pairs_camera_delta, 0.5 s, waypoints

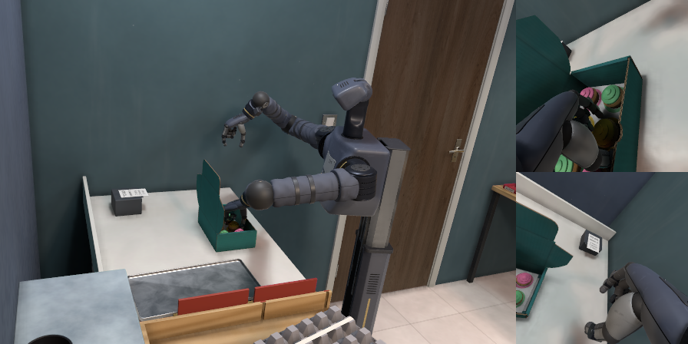R -110 -121 2015, -10 93 36, -99 -7 -11, 35, tips 15 10 124, 15 76 125, 6 43 75, -10 40 66, -22 39 60. L -97 214 1917, -10 93 36, 86 26 -44, 36, tips 15 -12 125, 15 -82 125, 7 -44 72, -10 -40 63, -22 -40 58. Base. Camera 932, 10 -93 -36

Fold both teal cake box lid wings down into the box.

R: position x=-1 y=+0 z=+0 grip=-11 thumb thumb_x=+0 thumb_y=+10 thumb_z=+0 index index_x=+0 index_y=-2 index_z=+0 middle middle_x=+0 middle_y=+0 middle_z=+0 ring ring_x=+0 ring_y=+0 ring_z=+1 little little_x=+0 little_y=-1 little_z=+0 | L: rotation rx=+0.3 ry=-0.1 rz=+0.2 grip=+1 thumb thumb_x=+0 thumb_y=+1 thumb_z=+0 index index_x=+0 index_y=+0 index_z=+0 middle middle_x=+0 middle_y=+0 middle_z=+1 ring ring_x=+0 ring_y=+1 ring_z=+2 little little_x=+0 little_y=+0 little_z=+2 | base forward=+0 left=+0 turn_left=+0.0
